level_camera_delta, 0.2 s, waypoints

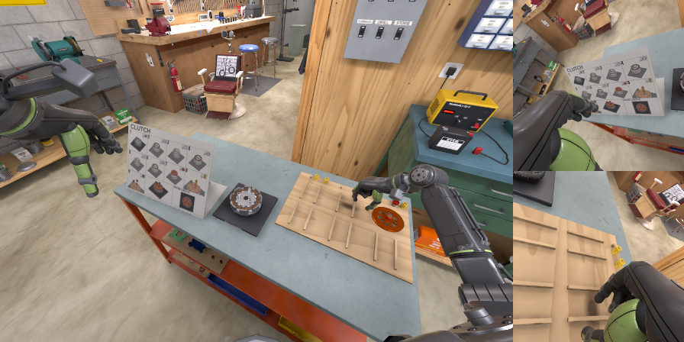R 384 559 441, -3 100 -4, -55 2 84, 20, tips 15 22 125, 15 71 125, 6 43 74, -10 40 66, -21 39 60. L -278 230 265, 1 100 0, 22 0 -97, 96, tips 15 12 123, 21 -106 124, 4 -106 125, -13 -107 122, -28 -104 102. Base. Camera 657, 0 67 74, 100 0 0

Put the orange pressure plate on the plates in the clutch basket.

R555505495501509498500t500500500i500499500m500500500r500500501l500500500 L500500500 B500500500
